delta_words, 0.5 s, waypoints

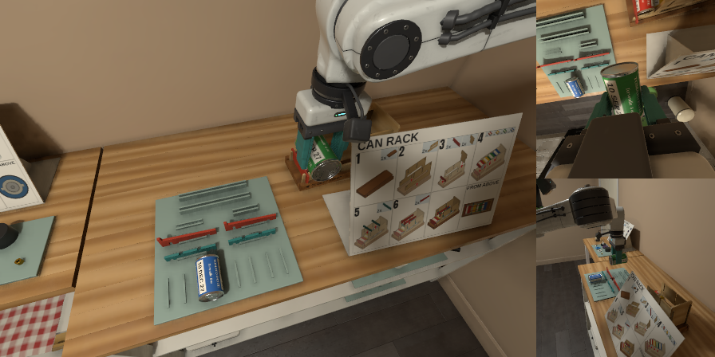R 91 311 296, 0 100 0, 96 0 28, 54. Base. Camera 606, 0 79 62, 100 0 0

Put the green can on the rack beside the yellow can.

R right 87 up 31 away 133 ccw 1 close 12
